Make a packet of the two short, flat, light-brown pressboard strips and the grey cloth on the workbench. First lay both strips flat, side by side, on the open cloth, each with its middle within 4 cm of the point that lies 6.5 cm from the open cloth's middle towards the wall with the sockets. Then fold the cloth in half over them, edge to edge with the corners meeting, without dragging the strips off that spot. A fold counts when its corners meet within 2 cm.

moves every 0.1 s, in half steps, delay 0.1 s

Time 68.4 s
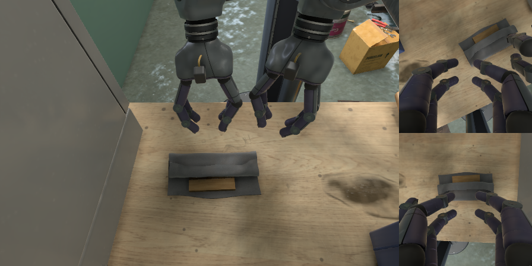C557 R493600326499593463400500503042t522469676i522530676m478531676r478470676e465573449 L531601324479591465415500553030t522525676i522475676m478475676r478525676e644503336

hold
hold
hold
hold
R500518496496500500500t500492500i500508500m500508500r500492500 L500498502
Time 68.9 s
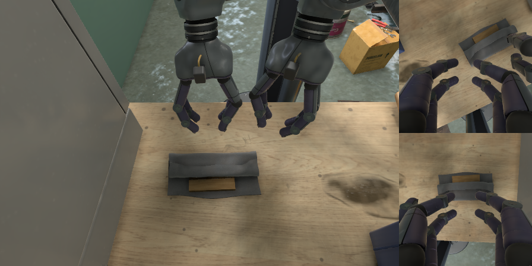C557 R493600327499593463400500503042t522469676i522530676m478531676r478470676e465573449 L531601324479591465415500553030t522525676i522475676m478475676r478525676e644503336

R499538490494500501500e498506516
R498566484490500501500e499512522
R497582477486500500500e507520527
R499594476484500500500e513522528
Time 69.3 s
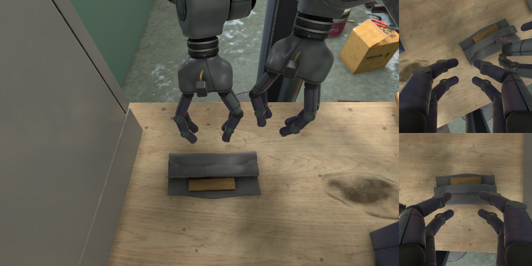C557 R493610323499591458400500503057t522462676i522538676m478538676r478462676e465574451 L531601324479591465415500553030t522525676i522475676m478475676r478525676e644503336

R499586474484500500500
R501566478
R500542482
R500524482 L500500500
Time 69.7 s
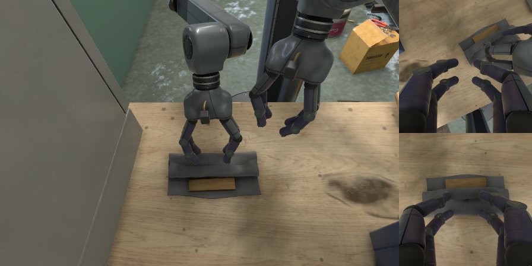C557 R493626318498587451400500503058t522461676i522538676m478539676r478462676e468578455 L531601324479591465415500553030t522525676i522475676m478475676r478525676e644503336

R500516482
R501504478
R499498476498500500500
R499494476
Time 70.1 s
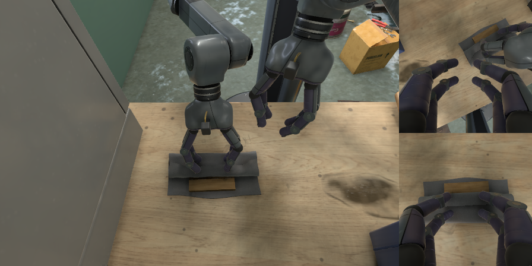C557 R493629313499587451400500503058t522461676i522538676m478539676r478462676e470578452 L531601324479591465415500553030t522525676i522475676m478475676r478525676e644503336

R499492478
R499494478
R499496478
R499498478
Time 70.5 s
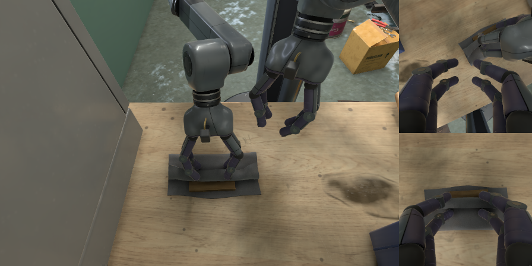C557 R493628308499587450400500503058t522461676i522538676m478539676r478462676e472576447 L531601324479591465415500553030t522525676i522475676m478475676r478525676e644503336

R501498478
R500498486
Re495496495
hold
